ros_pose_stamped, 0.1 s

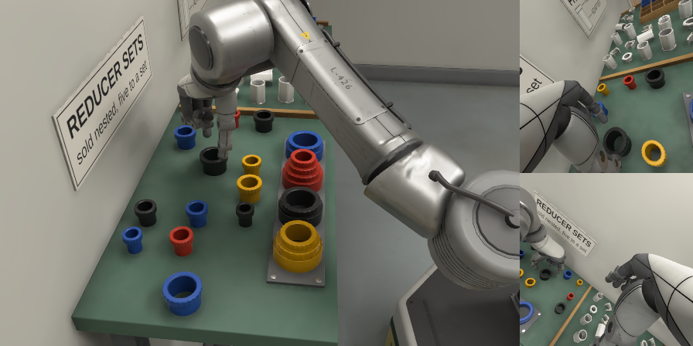R 558 -45 314, 0 0 -100, 100 0 0, 104, tips 9 -10 133, 25 112 135, 7 113 135, -11 113 131. L 714 119 58, -1 0 -100, -49 87 1, 34, tips 13 -16 134, 16 -86 136, 7 -47 80, -11 -43 71. Camera 632 741 469, 2 -79 -61, -100 -2 0
right_pose: {position: {x: 0.5581, y: -0.0453, z: 0.3141}, orientation: {x: -0.707, y: -0.707, z: 0.002, w: 0.000}}
right_gripper: {position: 0.1037}
right_thumb: {thumb_x: 0.0088, thumb_y: -0.0100, thumb_z: 0.1331}
right_index: {index_x: 0.0249, index_y: 0.1122, index_z: 0.1349}
right_middle: {middle_x: 0.0065, middle_y: 0.1127, middle_z: 0.1353}
right_ring: {ring_x: -0.0114, ring_y: 0.1131, ring_z: 0.1314}
left_pose: {position: {x: 0.7143, y: 0.1195, z: 0.0580}, orientation: {x: 0.251, y: -0.968, z: -0.002, w: 0.004}}
left_gripper: {position: 0.0339}
left_thumb: {thumb_x: 0.0129, thumb_y: -0.0161, thumb_z: 0.1338}
left_index: {index_x: 0.0160, index_y: -0.0856, index_z: 0.1356}
left_middle: {middle_x: 0.0068, middle_y: -0.0468, middle_z: 0.0801}
left_ring: {ring_x: -0.0106, ring_y: -0.0434, ring_z: 0.0712}

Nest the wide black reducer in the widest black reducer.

right_pose: {position: {x: 0.5577, y: -0.0453, z: 0.3143}, orientation: {x: -0.707, y: -0.707, z: 0.001, w: 0.000}}
left_pose: {position: {x: 0.7185, y: 0.1183, z: 0.0549}, orientation: {x: 0.255, y: -0.967, z: -0.001, w: 0.001}}
left_gripper: {position: 0.0342}
left_thumb: {thumb_x: 0.0128, thumb_y: -0.0161, thumb_z: 0.1338}
left_index: {index_x: 0.0160, index_y: -0.0857, index_z: 0.1356}
left_middle: {middle_x: 0.0068, middle_y: -0.0475, middle_z: 0.0799}
left_ring: {ring_x: -0.0106, ring_y: -0.0438, ring_z: 0.0713}
